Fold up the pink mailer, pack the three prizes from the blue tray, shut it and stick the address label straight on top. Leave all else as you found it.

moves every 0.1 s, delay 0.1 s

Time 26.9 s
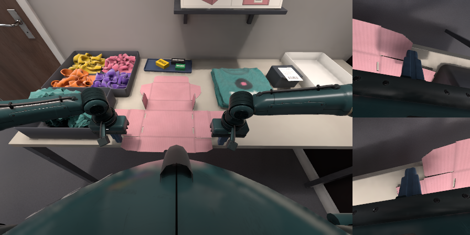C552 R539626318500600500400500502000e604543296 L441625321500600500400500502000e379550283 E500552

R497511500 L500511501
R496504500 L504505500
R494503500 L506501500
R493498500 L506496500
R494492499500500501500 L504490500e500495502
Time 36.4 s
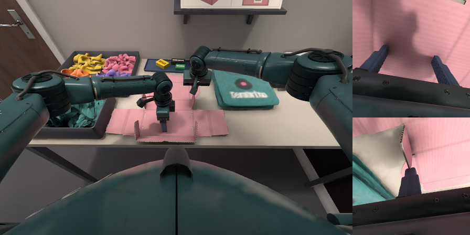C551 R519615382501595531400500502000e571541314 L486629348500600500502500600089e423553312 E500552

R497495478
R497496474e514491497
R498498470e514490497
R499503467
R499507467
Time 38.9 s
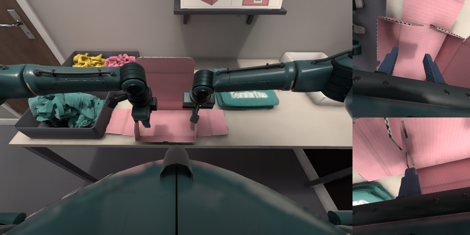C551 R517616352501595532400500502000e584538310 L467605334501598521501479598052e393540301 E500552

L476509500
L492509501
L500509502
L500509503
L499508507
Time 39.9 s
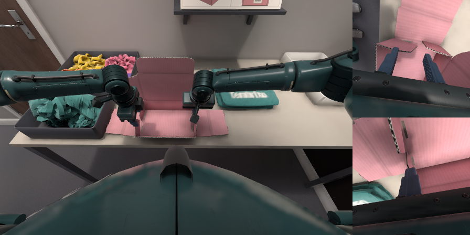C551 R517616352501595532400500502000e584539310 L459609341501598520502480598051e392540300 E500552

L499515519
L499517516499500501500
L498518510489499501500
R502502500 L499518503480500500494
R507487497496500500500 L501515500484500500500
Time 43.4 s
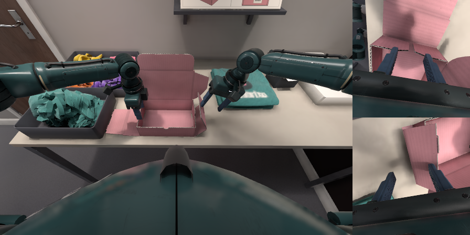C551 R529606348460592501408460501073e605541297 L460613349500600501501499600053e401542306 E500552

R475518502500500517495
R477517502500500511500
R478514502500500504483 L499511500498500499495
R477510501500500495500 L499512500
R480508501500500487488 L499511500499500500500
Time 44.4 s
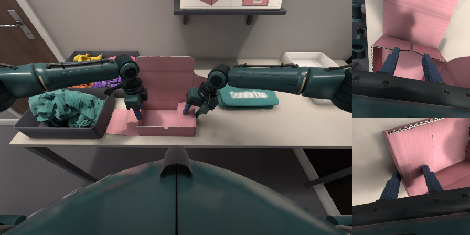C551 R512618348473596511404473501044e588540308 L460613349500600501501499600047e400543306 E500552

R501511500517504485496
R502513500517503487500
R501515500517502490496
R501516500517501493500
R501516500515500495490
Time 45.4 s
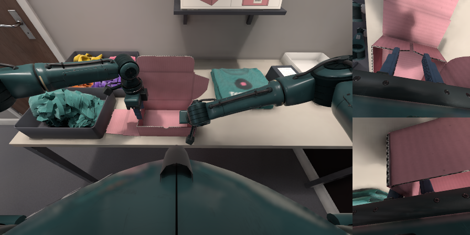C551 R515625348500584554400499501025e581542311 L461613349500600501501499600047e401543306 E500552

R508497501499500498490
R506498501499500498490
R504500501499500498490
R503501501500500498492
R502501501500500499493
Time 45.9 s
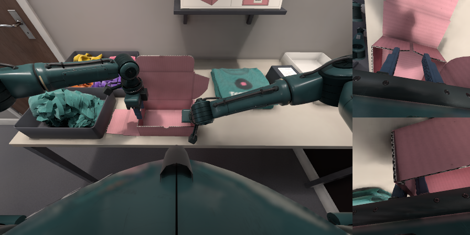C551 R516624348500585553400499501014e582541310 L461613349500600501501499600047e400543306 E500552

R502501501500500499493
R501500501499500499495
R500500501499500499495
R500498501500500500495
R500496501
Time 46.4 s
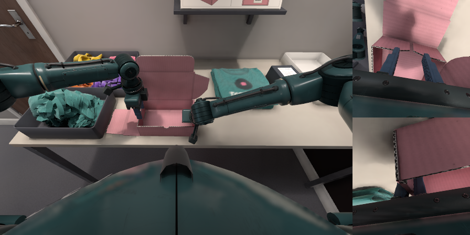C551 R517624348501585553400500502010e582541310 L461613349500600501501499600047e400543306 E500552

R500496501
hold
hold
R500497501
R500495501
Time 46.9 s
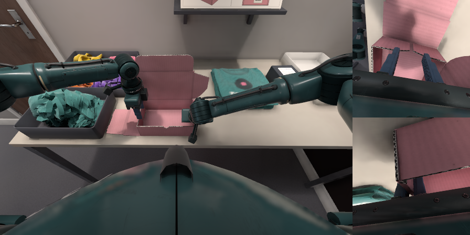C551 R517623348503585553400502502009e582541310 L461613349500600501501499600047e401543306 E500552

hold
hold
hold
R500510500500499503506
R500520501
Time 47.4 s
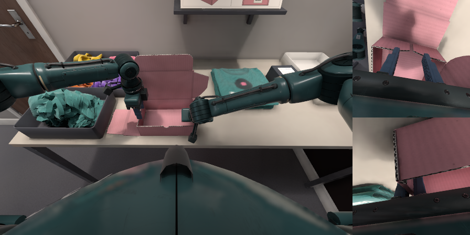C551 R517624348503585553400502502009e582541310 L461613349500600501501499600047e401543306 E500552

R499521501
R499522501
R499522501e497508500
R500523502499499501506
R500522502
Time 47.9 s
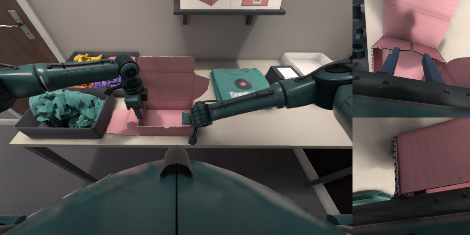C551 R517628349501585553400501502010e581544311 L461614350500600502501498600047e401543307 E500552

hold
hold
R499513502502499501490 L500511500
R499506501 L502511500
R499505501 L504510500
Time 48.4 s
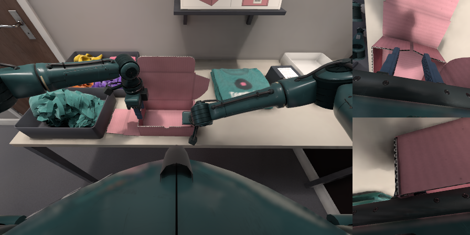C551 R517628348501586552400501502009e581544311 L461613350500600501501499600047e401543306 E500552

R499504501 L504508499
R499502501 L501495496499495500500
R500500501 L498481492499487500500e494488498
R506499500 L491478495500473499500e489487495
R514499499 L485487498500461500489e486492492
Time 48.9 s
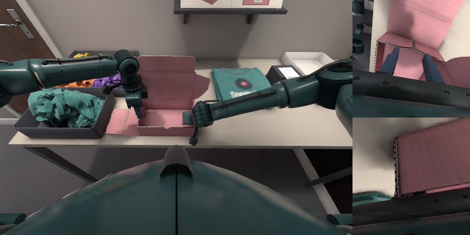C552 R518628347500585553400500501009e583543309 L460607347500600500480500598048e399540305 E500552

R520500498500500500500 L483498500499455500500
R522501498 L485504501500454500480
R523500498e519494491 L486506501500453500500
R523500497e517494491 L486507501500454500483
R521501498 L483510502500454500500
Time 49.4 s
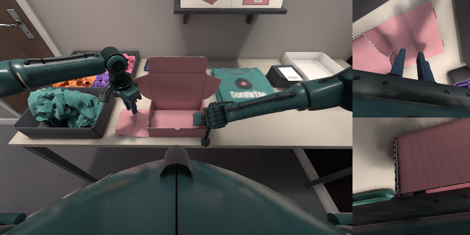C552 R530627346501585553400500501009e593541304 L452609347500600500413500549015e394541301 E500552

R517502498 L480514501500456500485
R509503499 L474517502500469500500
R503505500 L471520502500483500500
R500506500 L477526502500492500500
L487530501
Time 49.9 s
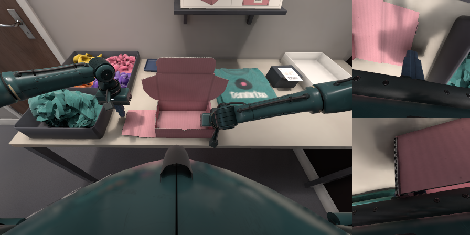C551 R535628346501585552400500501009e597541302 L439619349500600500400500501000e388545296 E500552

L495521501e501505500
L499508501
hold
hold
L501510499
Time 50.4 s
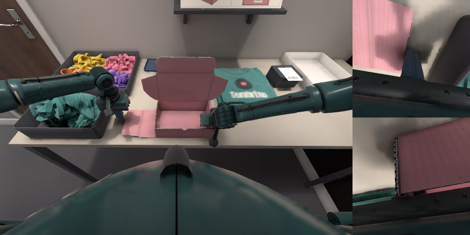C552 R534628346501586552400500501009e597541302 L438624349500600500400500501000e389546296 E500552

L502519499
L504515499
L505503500500499500500
L506489500
L508479500
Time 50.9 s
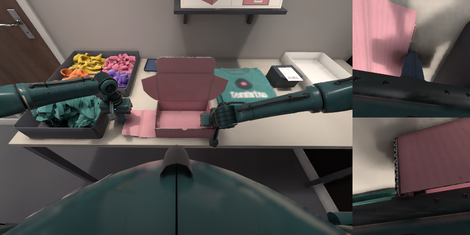C552 R535628345501586552400500501009e597541302 L439627348500600500400500500000e390548297 E500552

L512472500
L517469500
R500505500 L522468500500500497500
L526470500500500495513
L526474500500500493500e503490504
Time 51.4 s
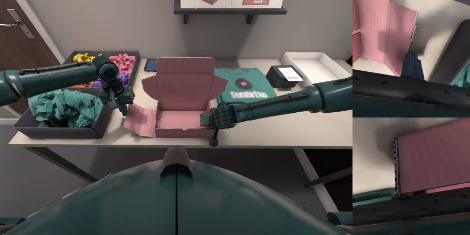C551 R535628346501586552400501501009e597541303 L447611348503600500400503500002e391543299 E500552

L524480500500501491524
L520485500500500489500
R500505500 L518489500500500489520
L515494501500500489500
L513498501500500490520
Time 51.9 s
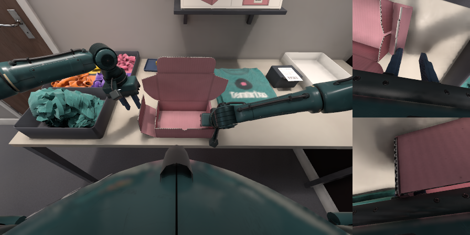C552 R535628345501586552400500501009e597541302 L458604348521598500402521500040e390542298 E500552

L512501501500500490500
L513503500500500490520
L518508500500500487500
L524513501500500484515
L525517501500500482500
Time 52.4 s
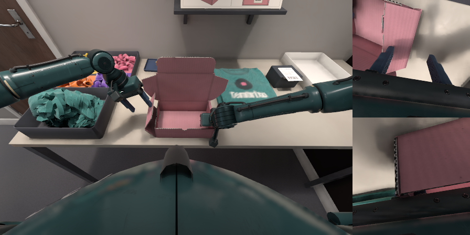C551 R535628346501586551400501501009e596541303 L467606348543590500410543500078e389549296 E500552

L525518501500500483494
L524516501500500489500
L522513501500500496477e511509506
L522510501500500505500e516498514
L519508501501499513488
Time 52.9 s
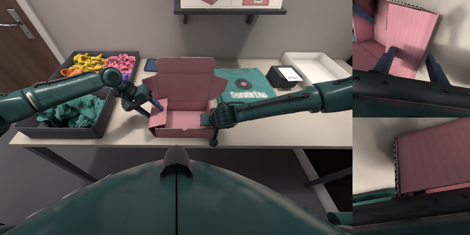C551 R535628346501586551400501502009e597541303 L479613348556583499417556500056e394555298 E500552

L513508501502499518500
L505510500504498520495
L500511500508496521500
L500511500513496520495
L499510500516496518500
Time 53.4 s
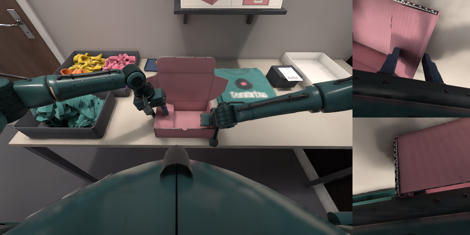C551 R535628345501586551400501502009e597540303 L482617348523596514403523500043e404549306 E500552

L499510500517497514497
L498512500518498512500
L499514500518498510494
L498514500517499508496
L499514499515500506490e508509501
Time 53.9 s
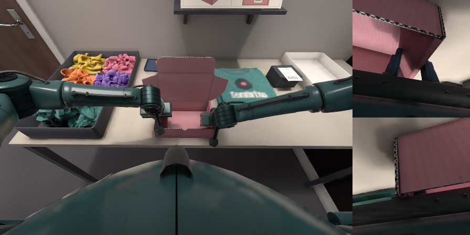C551 R535628346501586551400501501009e596540303 L481622348503589546400503500036e409551308 E500552

L497512500509500503492
L495509500503500501464
L495506499
L491501499
L491499499
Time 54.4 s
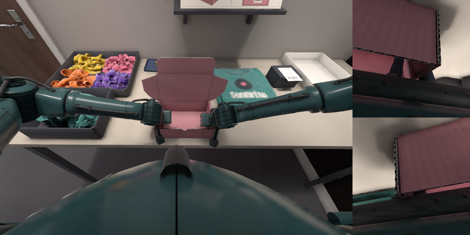C551 R535628345501586551400501500009e596541303 L479624348502584554400502501023e408552307 E500552

L493497501
L496498501
hold
hold
hold
L500507501499499500506
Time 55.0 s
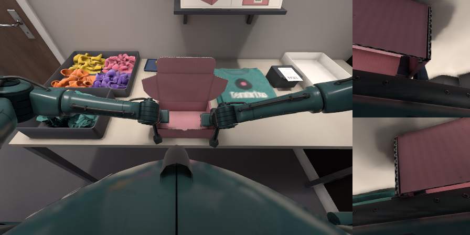C551 R534628345500586551400500501009e597541302 L478623348500584554400500501009e407551307 E500552

L500514501
L499518500499499500506
L499522501
L499521501500500500506
L499522502e505508500
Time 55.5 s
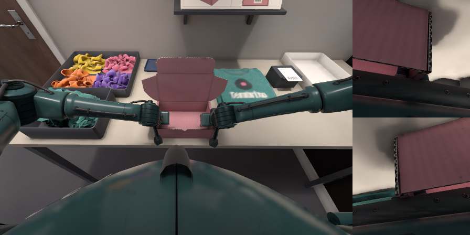C551 R535628346501586551400501501009e596541303 L478627349501585553400501501010e408554307 E500552

L499521502
hold
hold
hold
hold
